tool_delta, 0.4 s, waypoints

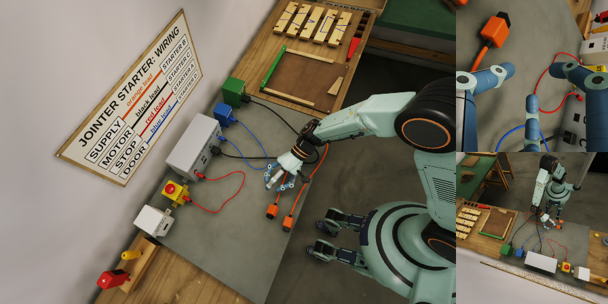R 77 804 218, -60 60 -53, -80 -44 41, 47, tips 0 -32 147, 27 16 147, -27 16 146. Base. Camera 908, -10 91 41, 99 11 0

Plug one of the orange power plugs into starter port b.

R508444526530511485499t500500500i500500500m500500500 B500500500
